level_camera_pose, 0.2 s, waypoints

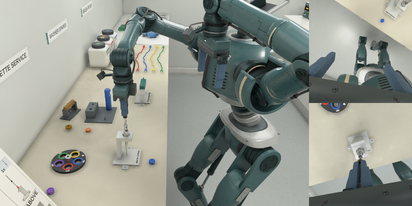R -103 533 872, 1 100 0, 14 0 99, 4. L 166 331 753, 0 100 0, -25 0 97, 110. Base. Camera 752, 1 49 87, 100 -1 0
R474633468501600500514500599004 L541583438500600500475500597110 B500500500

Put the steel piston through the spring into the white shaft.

R474637468501600500514500599000
